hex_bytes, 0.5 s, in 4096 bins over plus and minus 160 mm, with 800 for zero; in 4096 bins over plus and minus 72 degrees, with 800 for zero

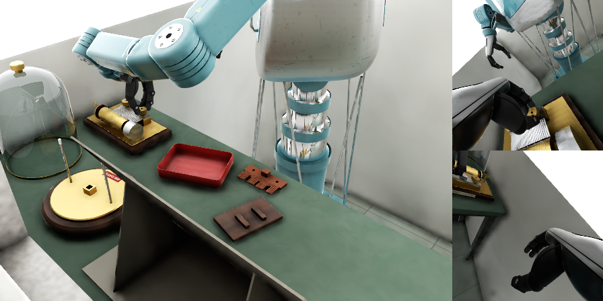R -66 523 1275, 0 100 0, -98 0 22, 55, tips 15 12 124, 21 82 126, 4 82 125. L -225 547 984, 0 100 1, -51 0 -86, 15, tips 17 -31 124, 24 -62 126, 6 -59 125. Base. Camera 617, -1 57 82, 100 1 0

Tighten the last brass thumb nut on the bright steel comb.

8008008008008008006CB8008008008008008008008008008028017F88077FDE72FE77DF8057FF7FD80A7F07FD7EB806800800800
